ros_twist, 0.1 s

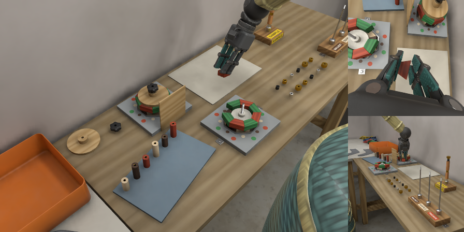R 792 14 129, -16 46 -87, 94 35 1, 25. Camera -130 351 865, 69 -11 -71, -18 -98 -2

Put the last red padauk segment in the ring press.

twist: {linear: {x: -0.159, y: 0.041, z: -0.006}, angular: {x: -0.01, y: 0.01, z: 0.69}}
gripper: {position: 0.019}
